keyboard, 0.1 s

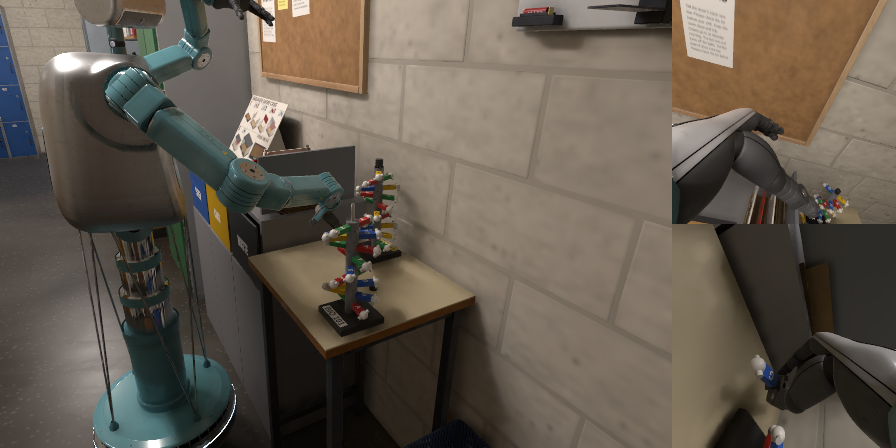R 7 527 1237, 48 84 27, -50 0 87, 13, tips 15 27 124, 16 65 126, 6 44 68. L -237 -72 1418, 65 55 -53, -61 -4 -79, 96, tips 15 12 123, 21 -106 124, 4 -106 125. Base. Camera 595, 0 38 92, 100 0 0

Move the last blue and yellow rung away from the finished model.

R> a13 f5 s12 q4 x13 middle 0 0 -1
